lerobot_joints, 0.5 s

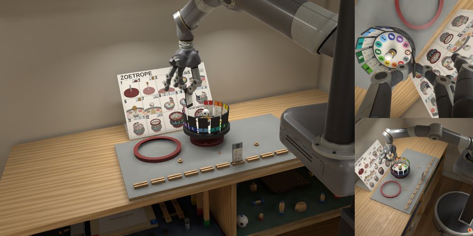R joints -41 58 -34 63 10 78 -51, 711 298 982, 3 3 -100, 79 62 4, 0, tips 0 -12 175, 30 95 176, 0 9 177, -30 95 176. Torso joints 812. Base. Camera -548 529 1414, 91 -13 -40, -17 -98 -7
{"j1.pos": -41.3, "j2.pos": 57.8, "j3.pos": -33.6, "j4.pos": 62.6, "j5.pos": 9.8, "j6.pos": 77.7, "j7.pos": -51.3, "grip.pos": 0, "thumb_x.pos": 0.0, "thumb_y.pos": -12.0, "thumb_z.pos": 174.8, "index_x.pos": 30.3, "index_y.pos": 94.6, "index_z.pos": 176.2, "middle_x.pos": 0.0, "middle_y.pos": 8.5, "middle_z.pos": 177.3, "ring_x.pos": -30.3, "ring_y.pos": 94.9, "ring_z.pos": 176.5, "t1.pos": 812.2, "forward.pos": 0.0, "left.pos": 0.0, "turn_left.pos": 0.0}

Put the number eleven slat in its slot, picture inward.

{"j1.pos": -39.6, "j2.pos": 62.2, "j3.pos": -31.2, "j4.pos": 62.0, "j5.pos": 12.7, "j6.pos": 71.7, "j7.pos": -50.8, "grip.pos": 0, "thumb_x.pos": 0.0, "thumb_y.pos": 8.2, "thumb_z.pos": 164.2, "index_x.pos": 30.3, "index_y.pos": 95.4, "index_z.pos": 176.0, "middle_x.pos": 0.0, "middle_y.pos": -23.4, "middle_z.pos": 158.4, "ring_x.pos": -30.3, "ring_y.pos": 95.3, "ring_z.pos": 176.1, "t1.pos": 812.3, "forward.pos": 0.0, "left.pos": 0.0, "turn_left.pos": 0.0}
